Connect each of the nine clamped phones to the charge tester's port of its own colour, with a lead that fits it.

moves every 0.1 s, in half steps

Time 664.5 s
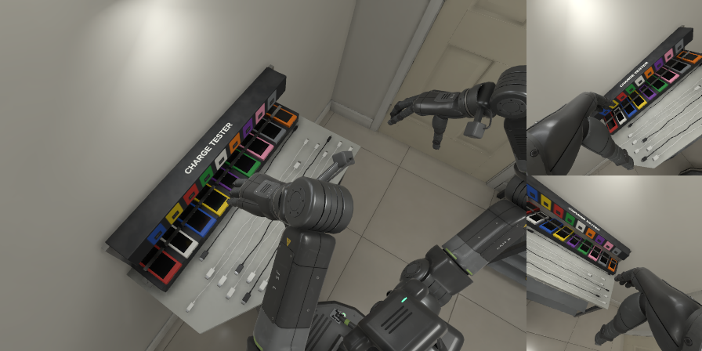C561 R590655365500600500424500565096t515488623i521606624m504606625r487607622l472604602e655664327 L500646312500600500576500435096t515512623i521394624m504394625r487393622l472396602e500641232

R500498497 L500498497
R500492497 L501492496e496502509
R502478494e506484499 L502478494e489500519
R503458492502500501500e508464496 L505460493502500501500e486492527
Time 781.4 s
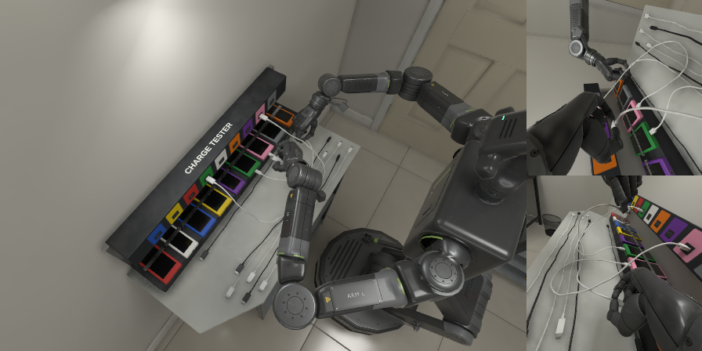C561 R535747422503597475416489446000t518539605i520553608m507545562r490542556l478541551e631706453 L507716385438571534451499413004t517467606i518440608m507455563r490457555l478458550e515688270

R451502470497478502500 L431472565503522501500
R462502468498482501500e442500474 L443484548500514500500
R472500476498488501500 L457490533
R487500484 L477496516501502502500
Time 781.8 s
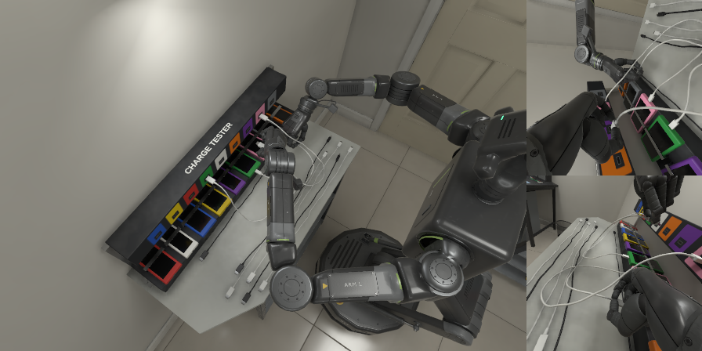C561 R528748417505596474423488438000t518539605i520553608m507545562r490542556l478541551e620706449 L496713394442571539444500417004t517467606i518440608m507455563r490457555l478458550e514686279

Lt500492496i501508496
L502498499t500495498i501505498
Li501505497
hold
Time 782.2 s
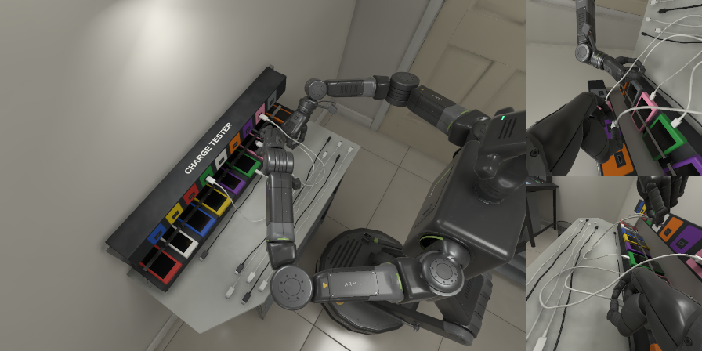C561 R528748416505596474423487438000t518539605i520553608m507545562r490542556l478541551e619706448 L496713394441570540444500417005t517467606i518440608m507455563r490457555l478458550e514686280

R500498500
hold
hold
hold
R496498505502492506500 L502498499
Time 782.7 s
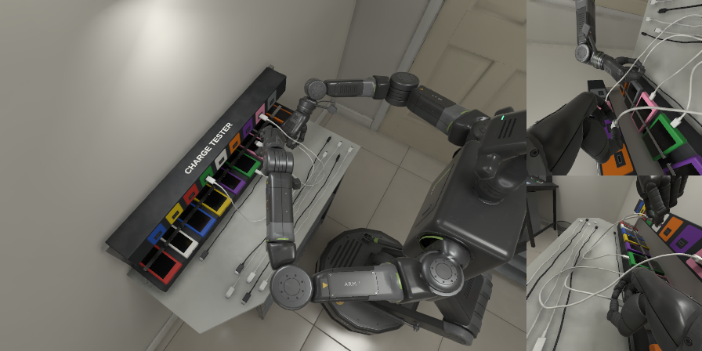C561 R528748416505596474423487438000t518539605i520553608m507545562r490542556l478541551e619706448 L496713394441570540444500417005t517467606i518440608m507455563r490457555l478458550e514686280

R489500509502486511500
R484502513502480513500
R483504514503480515500
R486504514503480515500
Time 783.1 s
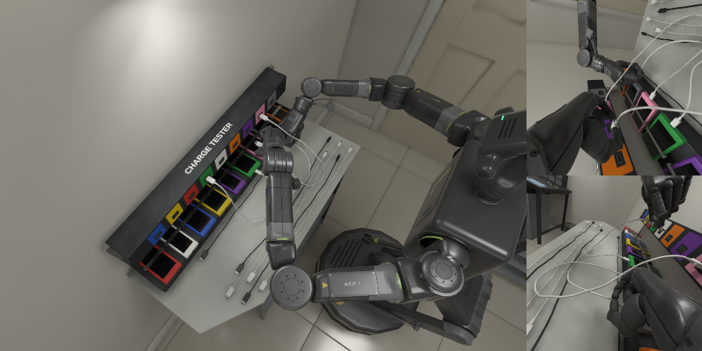C561 R524749419499597476432482429000t518539605i520553608m507545562r490542556l478541551e616708446 L495713394441570539444500417005t517467606i518440608m507455563r490457555l478458550e514686280

R489502512501486512500 L503498498
R491498508500492507500
R492498506
R493496504
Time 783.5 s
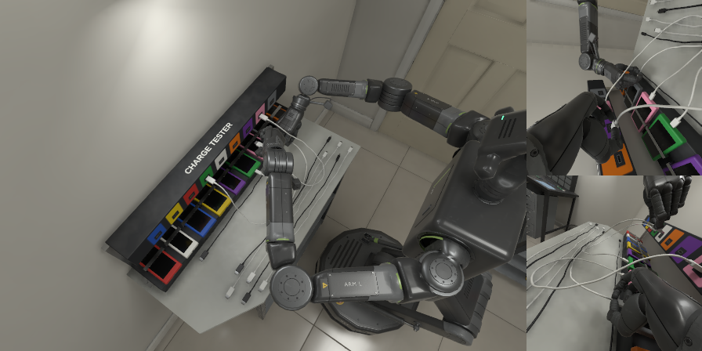C561 R522749421497597476437479425000t518539605i520553608m507545562r490542556l478541551e613708443 L496713394441570539444500417005t517467606i518440608m507455563r490457555l478458550e514686279

R494498506502500499500
hold
hold
hold
R500498500t502512493i502487492m500500501r500501500
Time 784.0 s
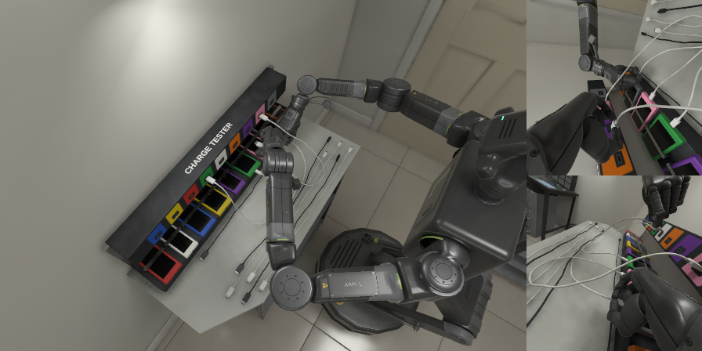C561 R521749422497597476437480425000t518539605i520553608m507545562r490542556l478541551e611708443 L496713394441570540444500417005t517467606i518440608m507455563r490457555l478458550e514687279

R498498501t503519487i504481485
R497496502500502500500t503522485i504479483
R496496505t504522484i505478482
hold
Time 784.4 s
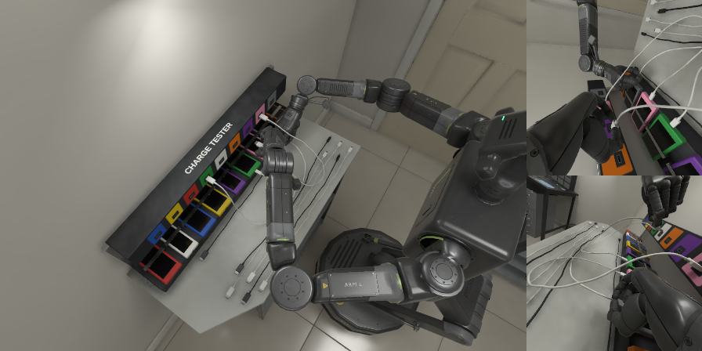C561 R521749422497597476437480425000t518539606i519553608m507545563r490543556l478541551e611708442 L496713394441570540444500417005t517467606i518440608m507455563r490457555l478458550e514687279

R497496507500502500500t504522484
R496496508t504523484m500500499
hold
R496496508
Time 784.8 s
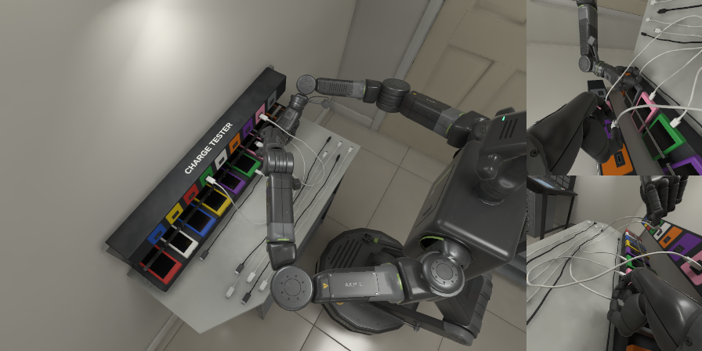C561 R520749422497597476436480425000t518540606i519553609m507545563r490543556l478541551e610707442 L496713394441570540444500417005t517467606i518440608m507455563r490457555l478458550e514687280

R496496508
hold
hold
R498496504
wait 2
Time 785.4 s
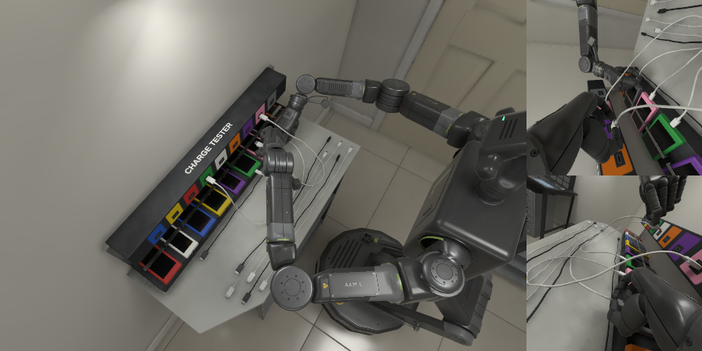C561 R520749422497597476436480425000t518540606i519553609m507545562r490543556l478541551e610707442 L496713394441570540444500417005t517467606i518440608m507455563r490457555l478458550e514687280

R494496506t504525481i506476479
R493496507t504526480i506475478
R489496509
R488496511
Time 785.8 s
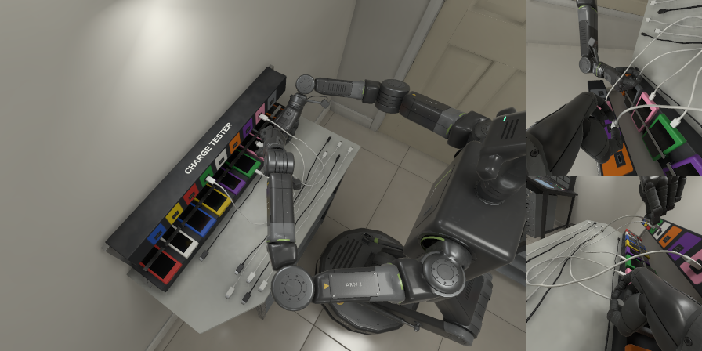C561 R520749422498597476437480425000t518540606i519553609m507545562r490543556l478541551e609707441 L496713394441570540444500417005t517467606i518440608m507455563r490457555l478458550e514687280

hold
R488496511
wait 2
R496496505t504524482i506478480m500500501
R503496501500500500500t502512492i503490490m499499505r499500503l500499501
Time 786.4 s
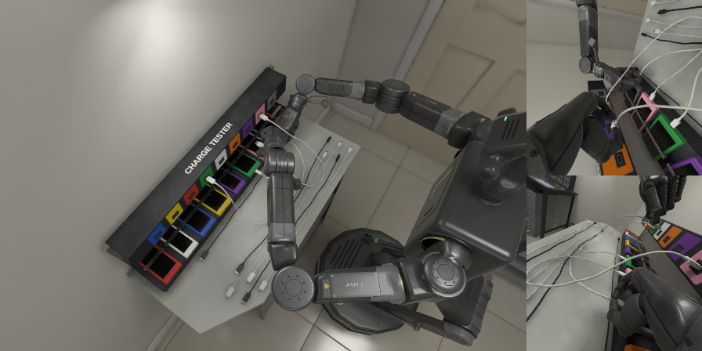C561 R520749422497597476437480425000t518540606i519553609m507545563r490543556l478541551e609707441 L496713394441570540444500417005t517467606i518440608m507455563r490457555l478458550e514687280

R503498498t500496499i499506497m499499506r500497505l501498505
R505494497t500489500i499512499m500497508r500498505l501498508 L503498501
R507476496t500487502i499513500m500500507 L514496510
R515460497t499489502m500500505r500500502 L525494524499500498500
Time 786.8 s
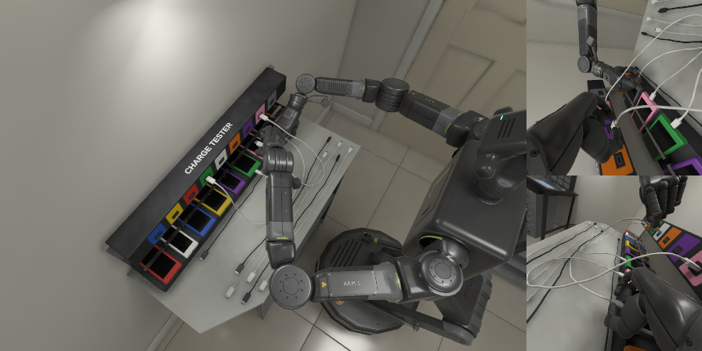C561 R520747422498597476437480425010t518529606i518565608m506543572r490541562l479539558e610707442 L496713395441571539444500417005t517467606i518440608m507455563r490457555l478458550e514687280

R537452512t500497500i500503500m500501503r500500502l500500502e534478530 L540494546
R562456531i500499500r500500502 L548494562496500498500
R585460549503500501500r500500502 L558494577e503486577
R595464557504498499500t500501500r500500502 L563492583496502498500e508482588
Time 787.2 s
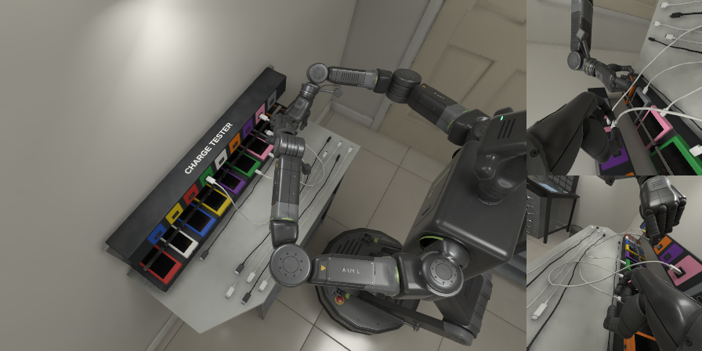C561 R532739428497597478437481425011t518528606i518565608m506543574r490541564l479539560e620704449 L505713407442572538444499417005t517467606i518440608m507455563r490457555l478458550e514685291

R598466560509496499500r500500502 L564494585
R595468559513492498500 L560500587498500497500
R592466559518490498500 L550506589498500497500
R591464557521490498500 L538510590
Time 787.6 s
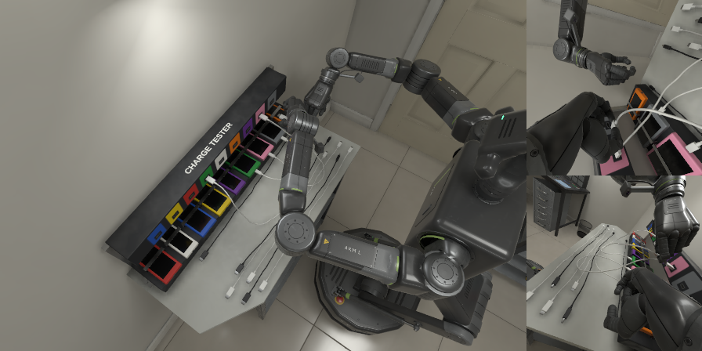C561 R550733440499599487440488421010t518529606i518565608m506543574r490541566l479539560e636700456 L516713424444574537444499417005t517467606i518440608m507455563r490457555l478458550e517683309

R583466553521492498500e565468519 L511514582499502498500i501506497
R577468547521492498500 L489514570t500493497i501507497
R559476535516494499500 L472510548500500500500t500492496i501508496
R542482523511494498500 L473506528t501491495i502509495
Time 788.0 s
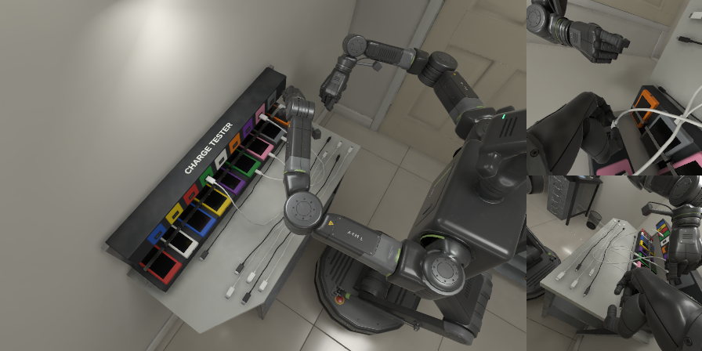C561 R563729450499600498444498417010t518529606i518565608m506543574r490541566l479539560e648695459 L514716437445575536443498418004t517467606i518440608m507455563r490457555l478458550e523685323

R521490510506498498500 L481500511t501490495i502510494
Lt501493497i502507496
R502496499 Lt500495498i501505497
hold
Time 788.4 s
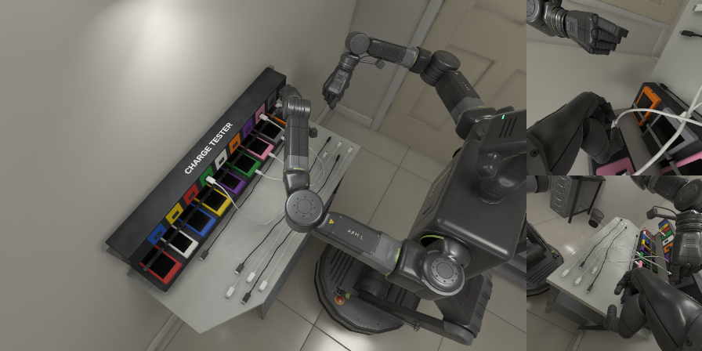C561 R565728451500600500444500417010t518529606i518565608m506543574r490541566l479539560e650694459 L512716438445575536443498418004t517467606i519440608m507455563r490457555l478458550e524685325

hold
hold
hold
R498498494 L499496496
L501494494
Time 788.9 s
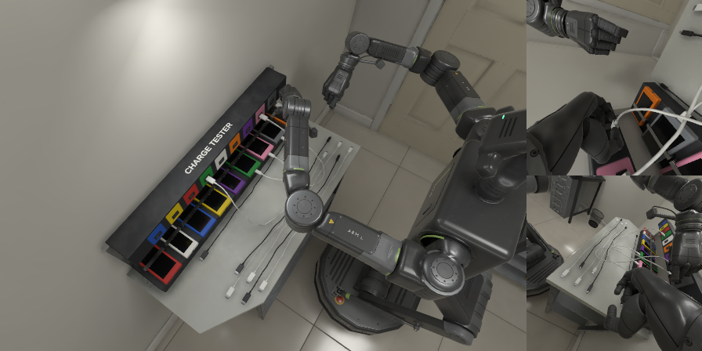C561 R565728451500600500444500417010t518529606i518565608m506543574r490541566l479539560e649694459 L512716438445575536443498418004t517467606i518440608m507455563r490457555l478458550e524685325

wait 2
L501498497
hold
L499498498
L496498501501500502500
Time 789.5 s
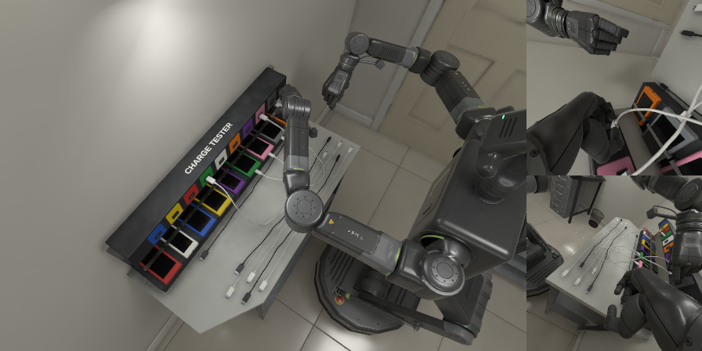C561 R565728451500600500444500417010t518529606i518565608m506543574r490541566l479539560e649694459 L512716438445575536443498418004t517467606i518440608m507455563r490457555l478458550e523685324

L491498501502500503500
L489498502502502503500
L489496502
L492496503
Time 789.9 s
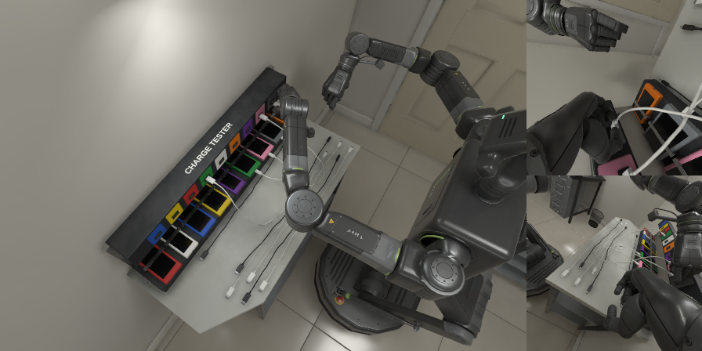C561 R565728451500600500444500417010t518529606i518565608m506543574r490541566l479539560e649694459 L510716439444574538443498418004t517467606i518440608m507455563r490457555l478458550e524686325

L494496502
L496498501
Lt501495498i501506497
Lt501494497i501507497
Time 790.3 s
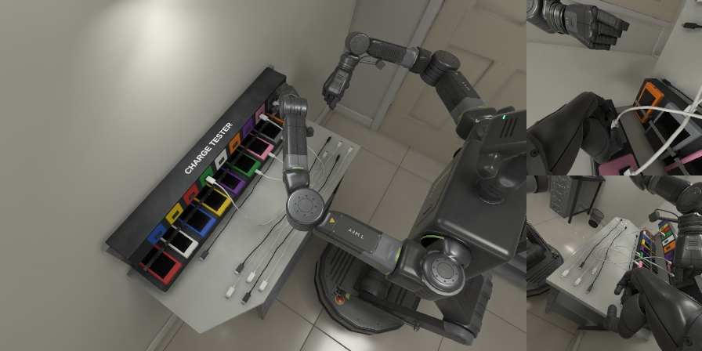C561 R565728450500600500444500417010t518529606i518565608m506543574r490541566l479539560e649694459 L509716440444574538443498418005t517467606i518440608m507455563r490457555l478458550e524686326

Lt501492497i502508496
Lt501491496i502509496
Lt501490496i502510495r500500501l501501501
Lt501484492i502515491m500500501
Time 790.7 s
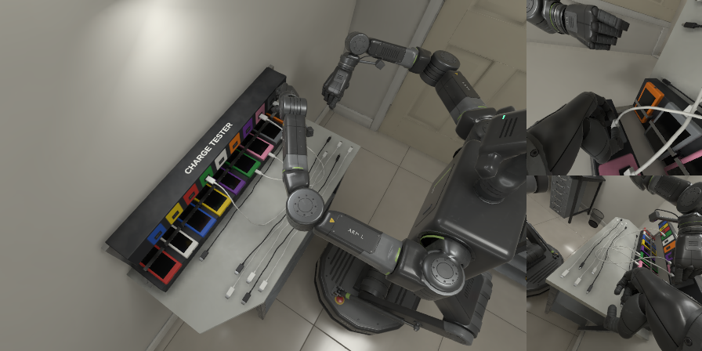C561 R565728450500600500444500417010t518529606i518565608m506543574r490541566l479539560e649694459 L509716440444574538443498418004t518467606i519440608m507455563r490457556l478458551e524686326

L497500499t502479488i503519487
L496500501502502499500
L496500501i503520487m500500499
L493500500
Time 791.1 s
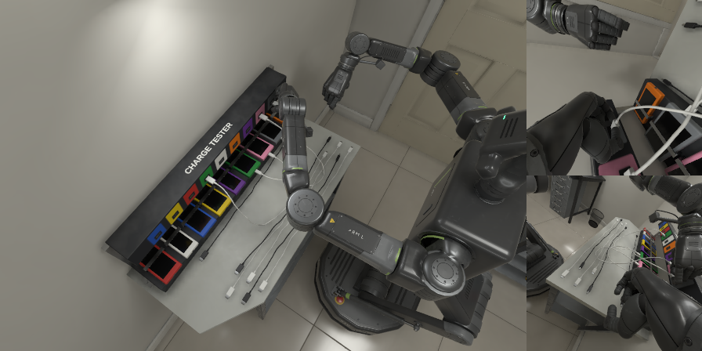C561 R565728450500600500444500417010t518529606i518565608m506543574r490541566l479539560e649694459 L509716440445574539442499419004t518467606i519440607m507455563r490457556l478459551e524686326

L491500501t502478487r500500499
L491500501501502502500
L489500502
hold
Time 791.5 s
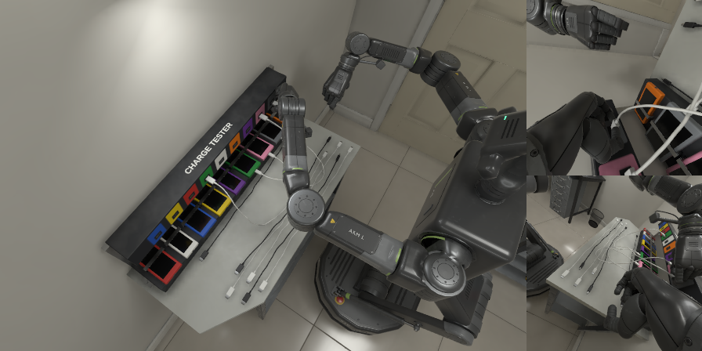C561 R565728450500600500444500417010t518529606i518565608m506543574r490541566l479539560e649694459 L509716440445573540441499419004t519467606i518440607m507455563r490457556l478459551e524687326

L488502503
hold
hold
L496498498500500500500
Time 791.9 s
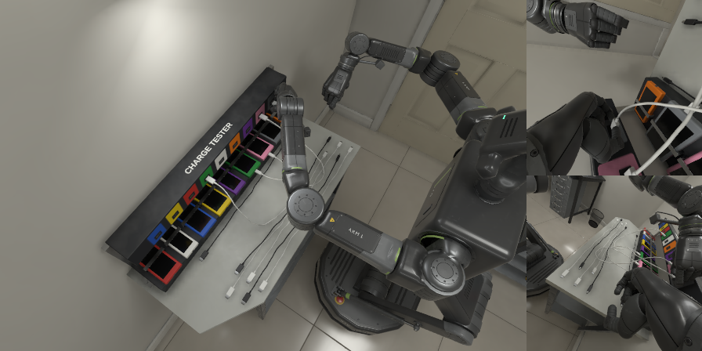C561 R565728450500600500444500417010t518529606i518565608m506543574r490541566l479539560e649694459 L508716441445573540441499419004t519467607i518440608m507455563r490457556l478459551e525687327

hold
hold
L498498497t500486493i503513493
L499498496t500498499i500503499
Lt500501500i499499500
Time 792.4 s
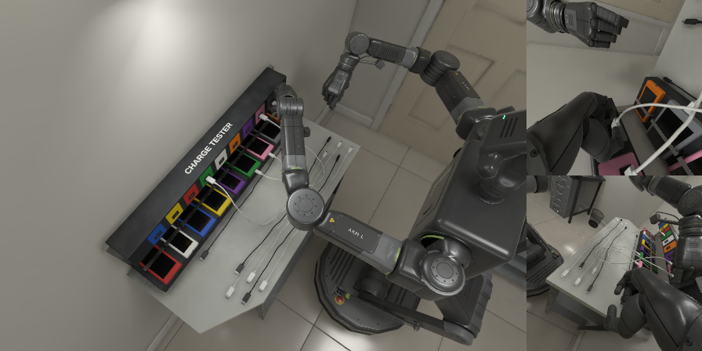C561 R565728450500600500444500417010t518529606i518565608m506543574r490541566l479539560e649694459 L508716441444573540441499419004t519467607i522441608m507455563r490457556l478459551e525687326

L504500495t500502500i497498500
L509500492501498502500t500503500i499497500
L517502486504496502500t500503500i499497500e491492482
L522502483505494504500t500504500i499497500
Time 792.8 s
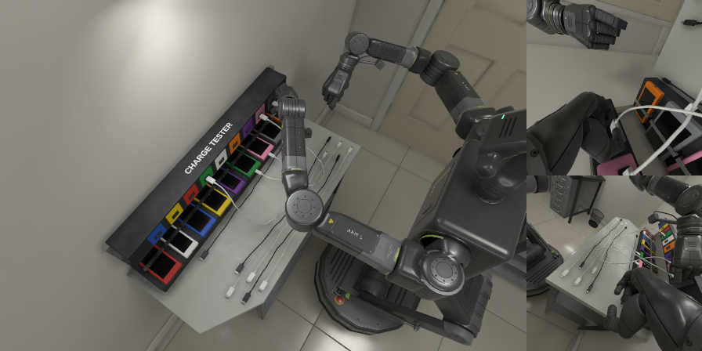C561 R565728451500600500444500417010t518529606i518565608m506543574r490541566l479539560e649694459 L509717440444572539442499419009t519470607i519437608m507455563r490457556l478459551e524687325

L521500481504494502500t500502500
L517498486503496501500t499501500i499498500m500501505r500502504l500501502
Lm500502507r500501504l500502505
R501498497 Lm500501508r500502507l500501504
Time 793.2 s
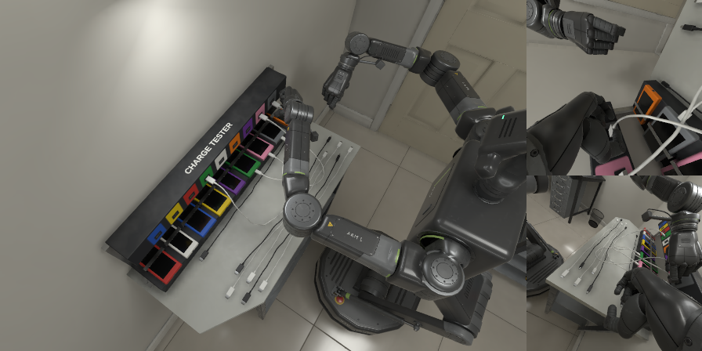C561 R565728450500600500444500417010t518529606i518565608m506543574r490541566l479539560e649695459 L512717437442571539444500417012t519472607i517435608m507456567r490459559l478460553e522686322

Lt499500500m499500506
L501498497m499500505r500500503l500500502
Lt500495500i501505500r500500504l501501504
L499498496t500495500m500500502
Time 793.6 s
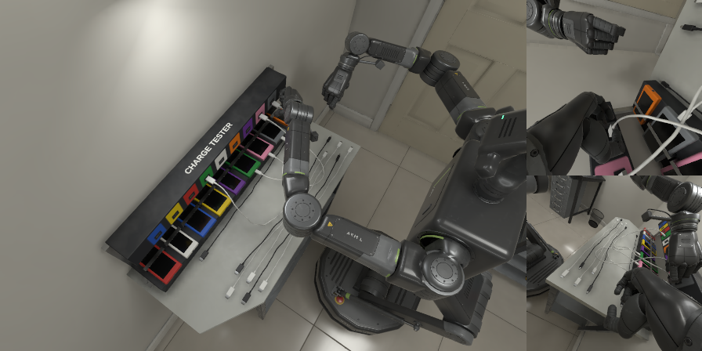C561 R565728450500600500444500417010t518529606i518565608m506543574r490541566l479539560e649695459 L512717438442571539444500417010t518471607i517435608m506457573r490459564l478460557e522686322

L498498494i501505500
Li500505500
Li500504500
Lt500498500
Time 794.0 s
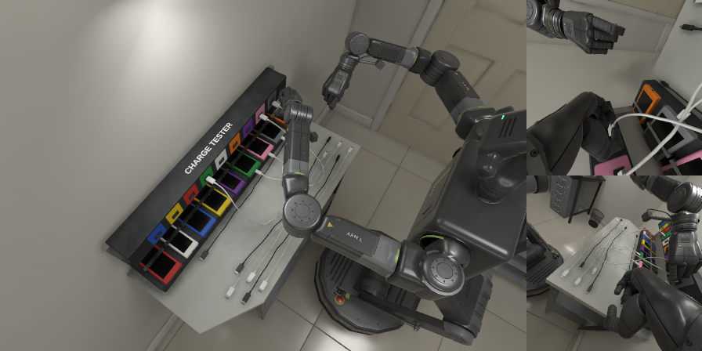C561 R565728450500600500444500417010t518529606i518565608m506543574r490541566l479539560e649695459 L512717437442571539444500417003t518467607i518441608m506457574r490459566l479461559e522686322

Lt499497500
L499498498t500496500
L496498501t500499499i501503499r500500499
L495498503t501494496i502509496m500500498r500500497l500500498
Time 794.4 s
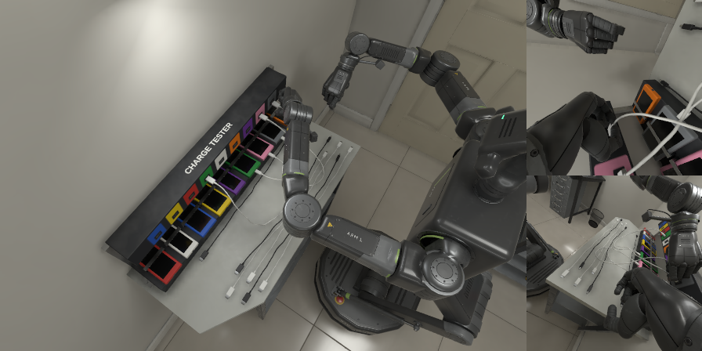C561 R565728450500600500444500417010t518529606i518565608m506543574r490541566l479539560e649695459 L511717437442571539444500417000t518464606i519443608m506457574r490459566l479461559e522686322

L495496503t500501499i500501499m500500501r500501500l500500501
L494496502t500496498i500504498m500500498r500500499l500500499
L491496501t501493497i501506497m500500497r500500497l501500497
L489496502t501494498r500500497l501499497
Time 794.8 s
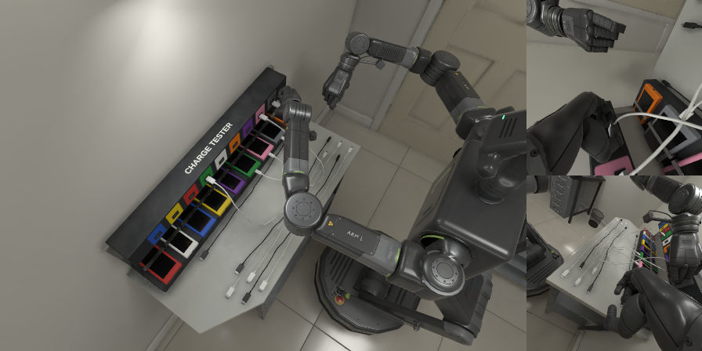C561 R565728450500600500444500417010t518529606i518565608m506543574r490541566l479539560e649695459 L511717438442571539444500417000t518463605i519445607m506457572r490460564l479461558e523686323

L486496504i501505498m500500497r500500497l501499497
L483496504m500500497r500500497l501499498
L482496505501498502500t499496499i500504499m500500497l500500498
L477496506m500500497r500500497l500500498
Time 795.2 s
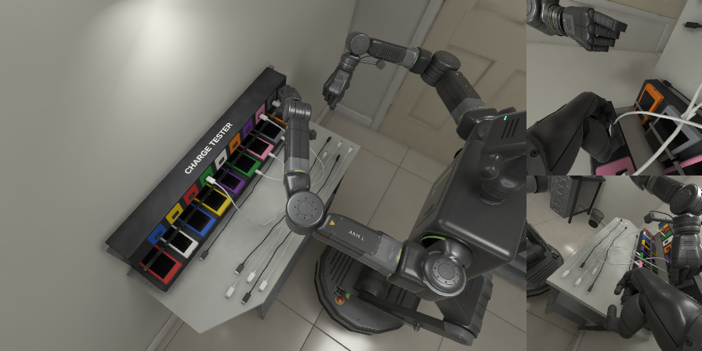C561 R565728450500600500444500417010t518529606i518565608m506543574r490541566l479539560e649695459 L511717439442571540444500417000t519463605i520446607m506456568r490460560l479460555e523686324

Li500503499m500500497r500499497l500500498
L476498504m500500497l500499498
Lt499497499
Lm500499498r499499499l500499499
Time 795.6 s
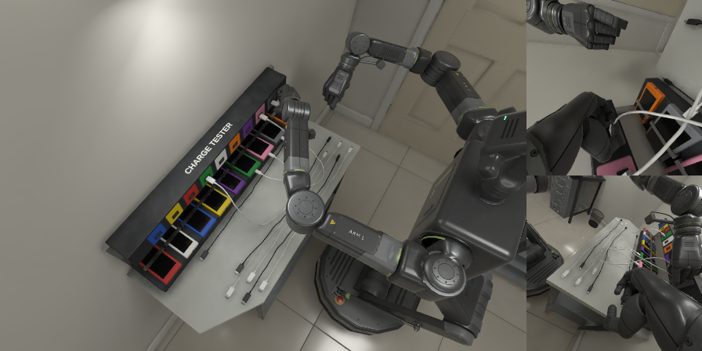C561 R565728450500600500444500417010t518529606i518565608m506543574r490541566l479539560e649695459 L510716440442571539444500417000t519463605i520446607m506456565r490459558l479460552e524686325

Lt499496499i500504499l500499499
L486498500
L492498498500500500500t499499500i499500500m500500502r500500501l500500501
L499498496t499504501i499494501m500500506r500501504l500501503
L502498496t498508502i498490501r501503506l501502507
L504494495t498509502i498489501m500500504r500501507l500501504
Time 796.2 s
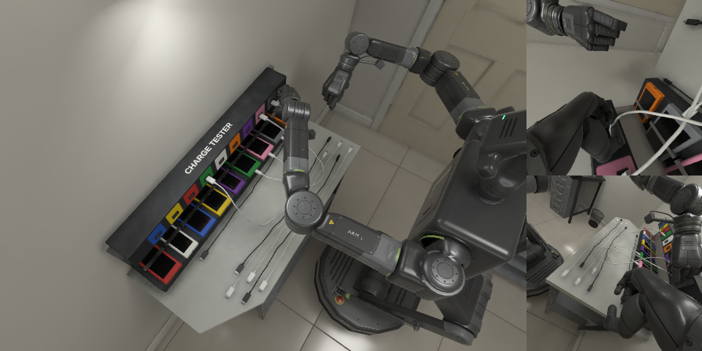C561 R565728451500600500444500417010t518529606i518565608m506543574r490541566l479539560e649695459 L510717439442571540444500417002t519465605i519441607m506456568r490460561l478460555e523686324

L507480493t498508502i498491501m500500502r500500505
L516464484t499506501i500497500m500500502r500499503l500500502
L540466466t500501500m500501505
L562482445t500499500i500502500e480482456
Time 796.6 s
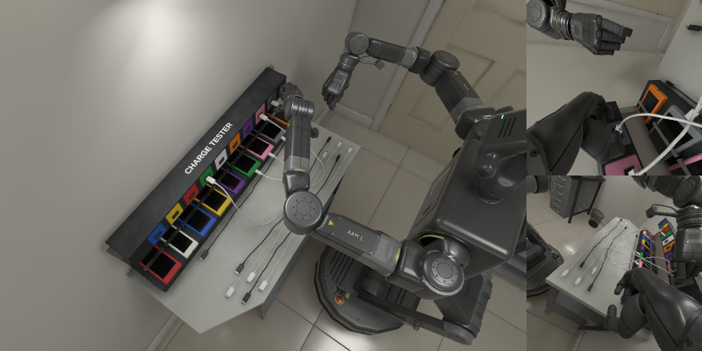C561 R565728451500600500444500417010t518529606i518565608m506543574r490541566l479539560e649695460 L513712437442571540444500417014t517473607i518434608m506456571r490460566l478460558e522684322

L576496433e478488449
L576502433t500499500l501501501e482494454
L561504447e488498467
L544504461
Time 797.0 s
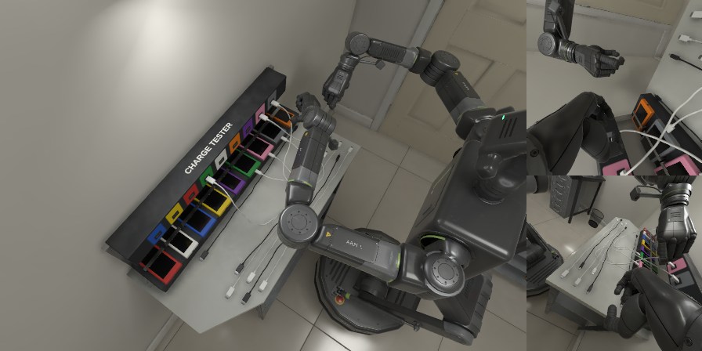C561 R565728450500600500444500417010t518529606i518565608m506543574r490541566l479539560e649695459 L527712426442571540444500417011t517472607i517435608m506457574r490460566l479461560e518682313

L523500480
hold
L502498496
hold
hold
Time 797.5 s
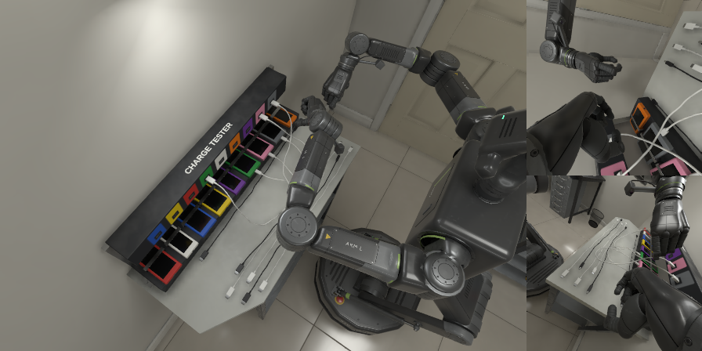C561 R565728450500600500444500417010t518529606i518565608m506543574r490541566l479539560e649695459 L530713423442571539444500417011t517472607i517435608m506457574r490460566l479461560e518682312

B497503500
B489513500
B480524500
B475530500
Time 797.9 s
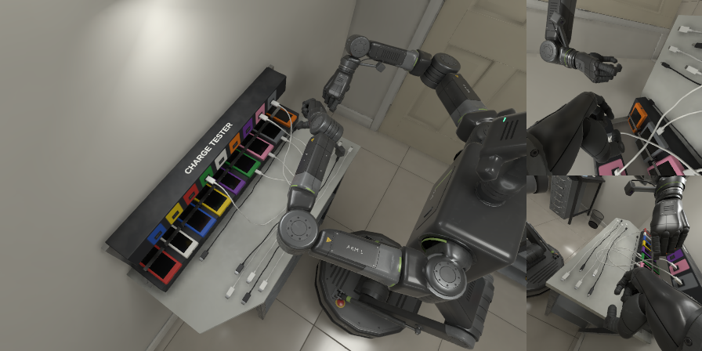C561 R566729446500600499444500417010t518529606i518565608m506543574r490541566l479539560e650694454 L530713419442571539444499417011t517472607i517435608m506457574r490460566l479461560e519682305

B478526500
B488515500
hold
hold
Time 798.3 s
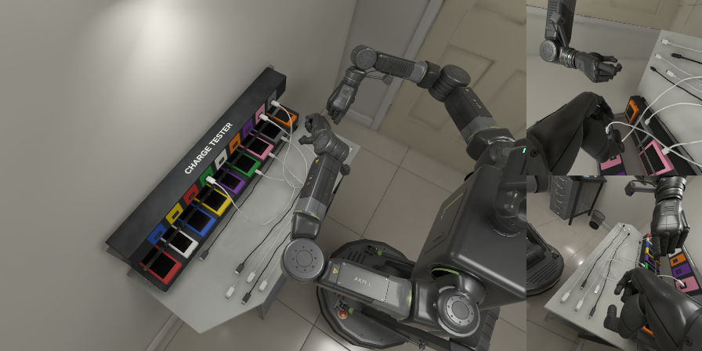C561 R567727433500600501444501417010t518529606i518565608m506543574r490541566l479539560e651695444 L531712405442571540444501417011t517472607i517435608m506457574r490460566l479461560e520682296

hold
hold
hold
hold
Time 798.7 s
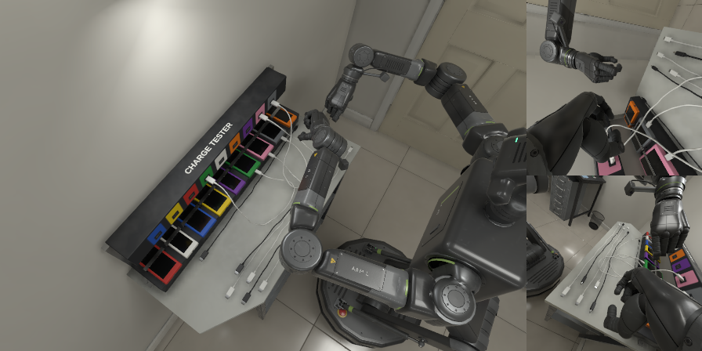C561 R566728436500600500444500417010t518529606i518565608m506543574r490541566l479539560e651694445 L531713409442571539444500417011t517472607i517435608m506457574r490460566l479461560e519682297

hold
hold
hold
hold
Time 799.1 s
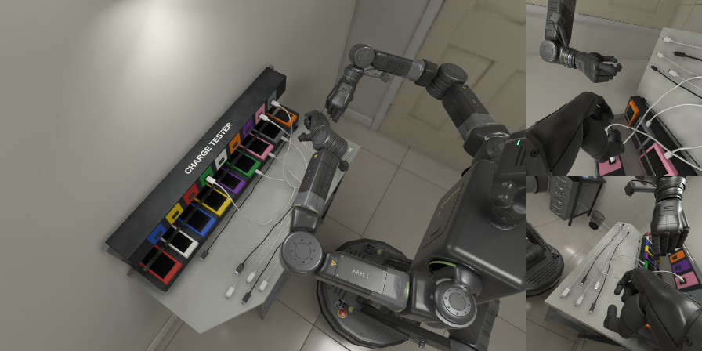C561 R566728436500600500444500417010t518529606i518565608m506543574r490541566l479539560e651695444 L531713409442571539444500417011t517472607i517435608m506457574r490460566l479461560e520682297

hold
R497498495500506500500t499495500i499505500 L492498484501494497500t500505500i500495500
R494502494500512500500t499490502i499510500 L483502471500488493500t499510501i499490500
R489506495502520499500t498485504i498515504 L469506453501480487500t498514504i498485504
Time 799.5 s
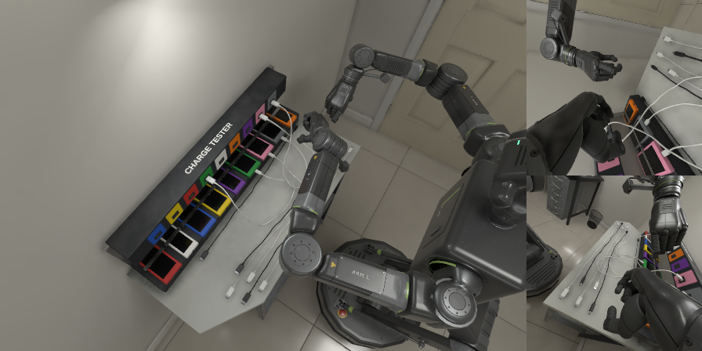C561 R566728435500600500443500418014t517527606i517567608m506543574r490541566l479539560e651695444 L531713407442572538445500416014t517474607i517433608m506457574r490460566l479461560e519682295

R486510493501526497500t497484511i498517512 L463508441502474484500t497516511i498483512
R482510491501530497500t498485515i498518517 L455508429502468482500t498515515i498482517
R479512490501534497500t502482513i500514512 L453510426502466482500t502519513i500486512
R480512492502536499500t502483507i500515505 L449510423501464480500t501518507i500484505
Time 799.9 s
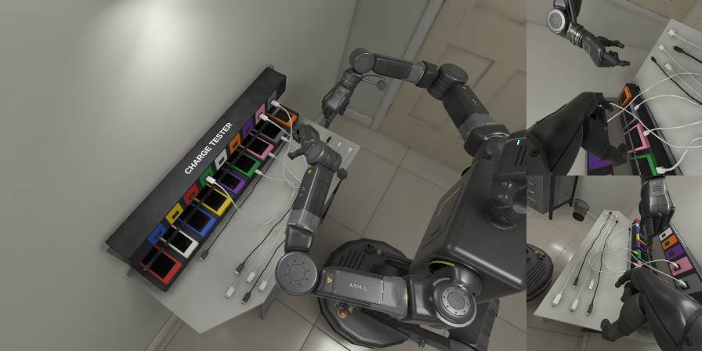C561 R563730434502600500428501431049t515504622i515593624m506543574r490541566l479539560e652695444 L522715394444578528464507407049t515496622i515407625m506457574r490460566l479461560e516685284

R478512493502536499500t502485501i501513499 L450510425501464480500t502515501i501487499e493506442
R478512493502536499500t499491499 L450510425501464480500t499509499
R478512493501536497500t498494499 L451510422501466480500
R479512490501536497500i500503499 L451512422501466480500t499503499i500499500
